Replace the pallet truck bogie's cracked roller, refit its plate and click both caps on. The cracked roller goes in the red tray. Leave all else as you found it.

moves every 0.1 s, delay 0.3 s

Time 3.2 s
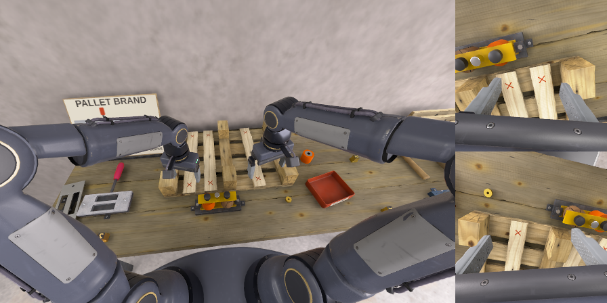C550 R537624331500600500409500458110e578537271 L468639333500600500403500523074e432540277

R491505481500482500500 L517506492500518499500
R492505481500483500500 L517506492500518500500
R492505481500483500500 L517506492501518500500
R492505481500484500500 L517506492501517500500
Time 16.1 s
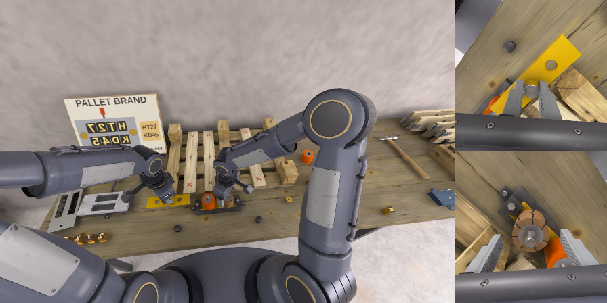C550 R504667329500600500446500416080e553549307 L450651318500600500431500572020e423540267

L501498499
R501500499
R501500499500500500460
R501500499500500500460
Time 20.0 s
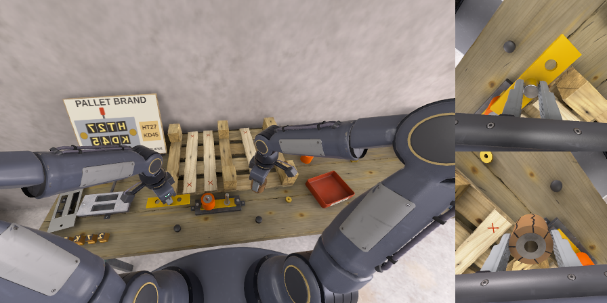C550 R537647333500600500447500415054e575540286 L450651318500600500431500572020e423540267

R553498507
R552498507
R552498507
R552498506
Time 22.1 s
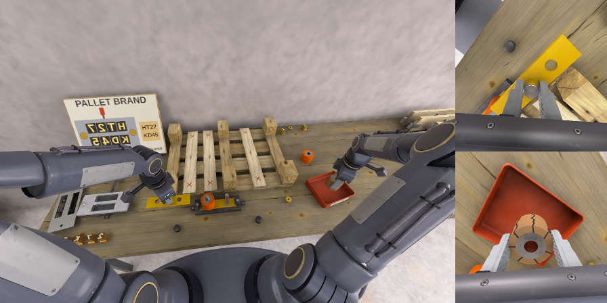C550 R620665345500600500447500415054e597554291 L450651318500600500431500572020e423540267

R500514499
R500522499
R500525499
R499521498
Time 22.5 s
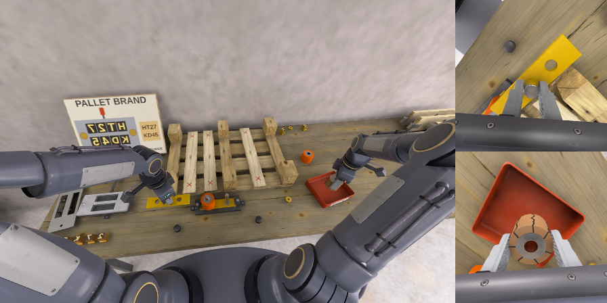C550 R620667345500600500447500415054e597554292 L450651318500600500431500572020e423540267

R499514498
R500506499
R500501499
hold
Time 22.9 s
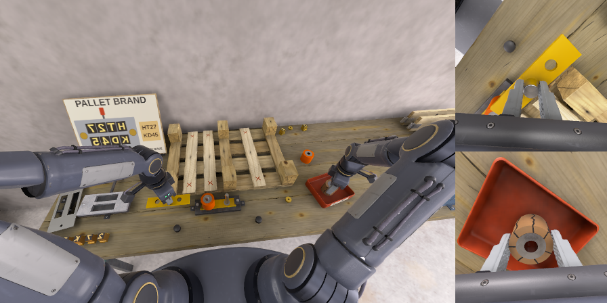C550 R619677345500600500447500415054e599559296 L450651318500600500431500572020e422540266

R499499499
hold
R500498499
hold
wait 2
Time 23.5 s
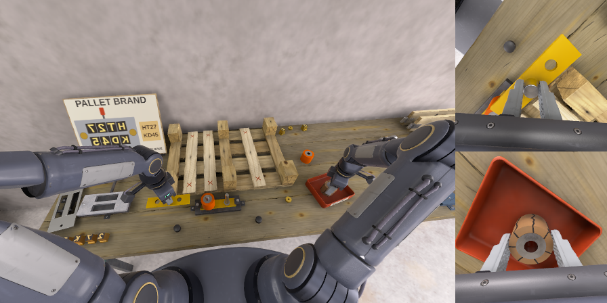C550 R620679345500600500447500415054e600560298 L450651318500600500431500572020e423540267

hold
hold
hold
hold
R499499499500500500522
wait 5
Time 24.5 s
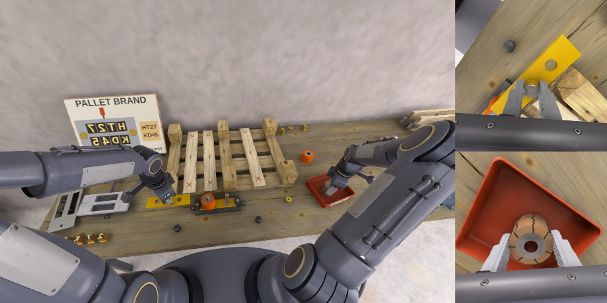C550 R620679345500600500447500415054e600560297 L450651318500600500431500572020e423540267

R500497499
R500489499
R499480500
R497473506
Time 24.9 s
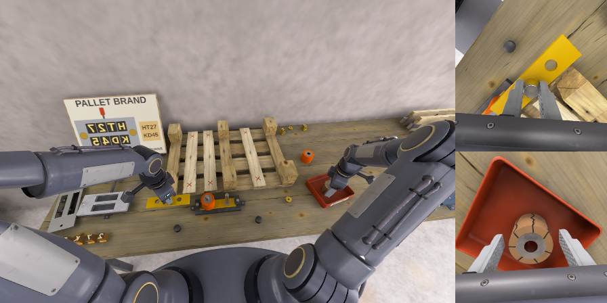C550 R620678345500600500447500415076e600560297 L450651318500600500431500572020e423540267

R496469515
R493471528
R490477539500500500504
R488487546
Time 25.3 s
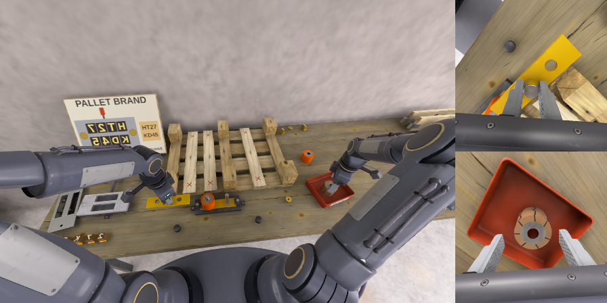C550 R619669347500600500447500415076e598557295 L450651318500600500431500572020e423540267

R489495547
R489499547
R489501548
R489506547
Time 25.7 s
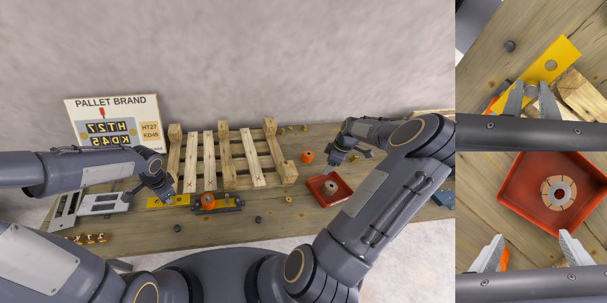C550 R615662365500600500447500415080e595559300 L450651318500600500431500572020e423540267

R490511541
R492513529
R495513517
R498507506
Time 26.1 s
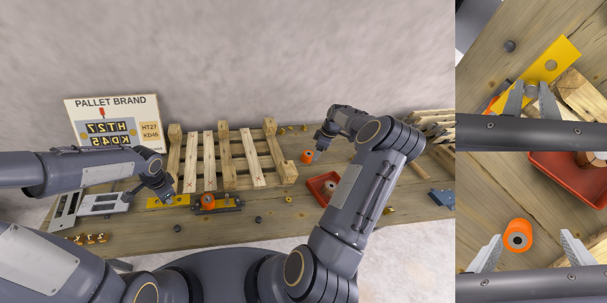C550 R611663383500600499447499415080e592571314 L450651318500600500431500572020e423540266

R500501501
hold
hold
R500508499
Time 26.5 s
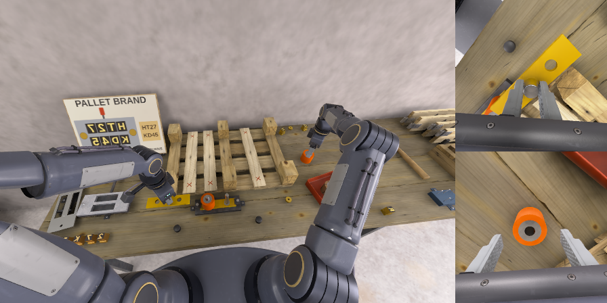C550 R609668392500600500447500415080e590580321 L450651318500600500431500572020e423540266

R500518500
R500523500
R500522499
R500516499
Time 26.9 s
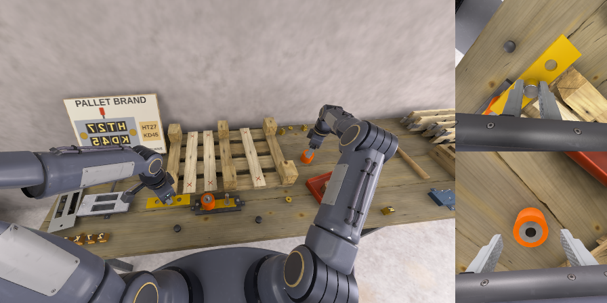C550 R609671392500600500447500415080e591580322 L450651318500600500431500572020e423540266

R500510499
hold
hold
hold
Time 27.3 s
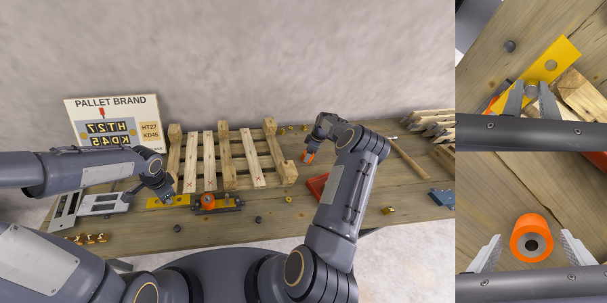C550 R609679392500600500447500415080e591585324 L450651318500600500431500572020e423540266

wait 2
R499499499
hold
R499498499
hold
R499499499
hold
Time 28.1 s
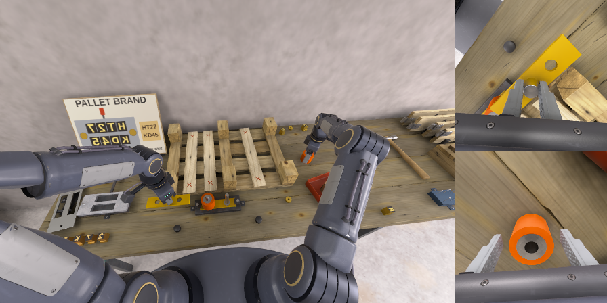C550 R609680392500600500447500415080e591586324 L450651318500600500431500572020e423540266

R500499499500500500460
R500499499500500500460
R500499499500500500460
R499499499
R499499499500500500460
R499499499501500500460
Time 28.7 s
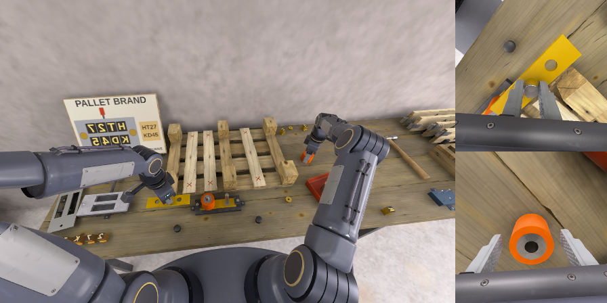C550 R609680392500600500447500415078e591586324 L450651318500600500431500572020e423540266

R500499499501500500490
R500499499500500500490
R500495499500500500490
R500487499
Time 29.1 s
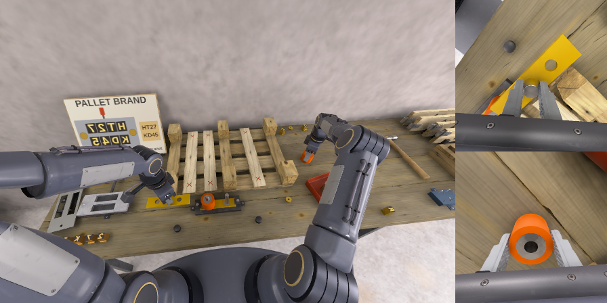C550 R609680392500600500447500415054e591586324 L450651318500600500431500572020e423540266

R499472500
R499457500
R495446497
R489444492
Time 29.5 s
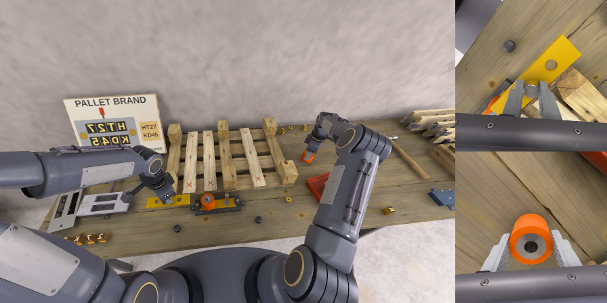C550 R609677392500600500447500415054e591585323 L450651318500600500431500572020e422540266

R478452486
R468464479
R458477475
R454489472
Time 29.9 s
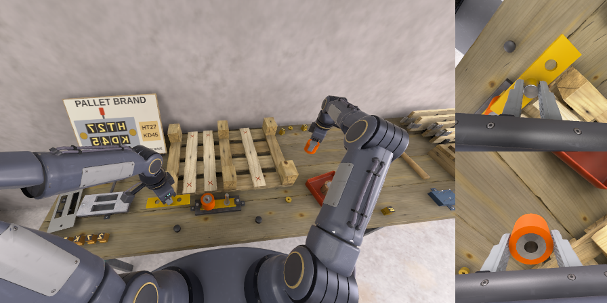C550 R606656390500600500447500415054e589574318 L450651318500600500431500572020e423540266

R453495471
R453497470
R453497470
R453497470
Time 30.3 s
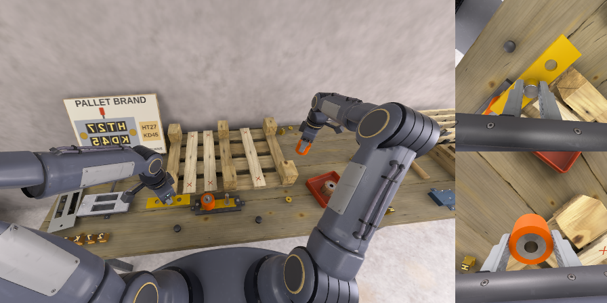C550 R588649380500600500447500415054e584559309 L450651318500600500431500572020e423540266

R454497471
R452498471
R453498471
R453497471
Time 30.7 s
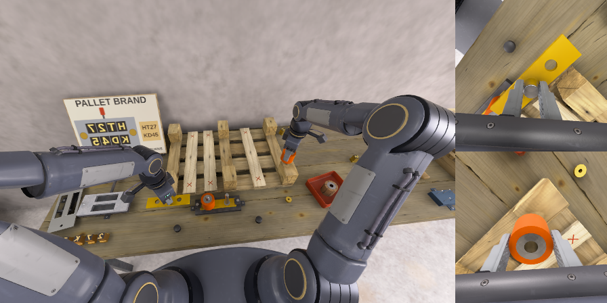C550 R568649367500600500447500415054e579550301 L450651318500600500431500572020e423540266

R453497471
R454497471
R453498470
R453498471
